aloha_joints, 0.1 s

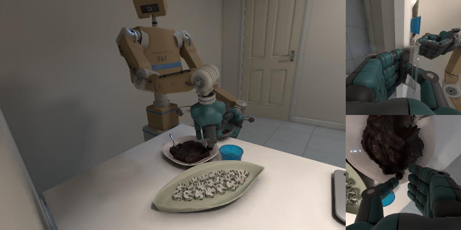R joints 46 23 53 37 -105 -128, 617 -291 70, -11 26 -96, -64 72 27, 25, tips 0 -27 180, 43 24 183, 14 24 183, -14 24 183, -43 24 183. L joints 34 0 36 87 -72 70, 563 -85 6, 10 -97 -21, 3 -20 98, 0, tips 0 12 180, 43 -10 184, 14 -10 184, -14 -10 184, -43 -10 184. Torso joints 520. Camera 971 -837 403, -68 66 -33, 72 69 -8
[0.586, -0.007, 0.636, 1.516, -1.255, 1.219, 0.00, 0.000, 0.012, 0.180, 0.043, -0.010, 0.184, 0.014, -0.010, 0.184, -0.014, -0.010, 0.184, -0.043, -0.010, 0.184, 0.809, 0.408, 0.933, 0.646, -1.841, -2.234, 0.16, 0.000, -0.027, 0.180, 0.043, 0.024, 0.183, 0.014, 0.024, 0.183, -0.014, 0.024, 0.183, -0.043, 0.024, 0.183, 0.520]

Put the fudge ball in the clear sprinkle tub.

[0.586, -0.007, 0.635, 1.517, -1.256, 1.218, 0.00, 0.000, 0.000, 0.175, 0.043, -0.004, 0.182, 0.014, -0.004, 0.182, -0.014, -0.004, 0.182, -0.043, -0.004, 0.182, 0.815, 0.409, 0.913, 0.647, -1.832, -2.216, 0.16, 0.000, -0.027, 0.181, 0.043, 0.024, 0.183, 0.014, 0.024, 0.183, -0.014, 0.024, 0.183, -0.043, 0.024, 0.183, 0.520]
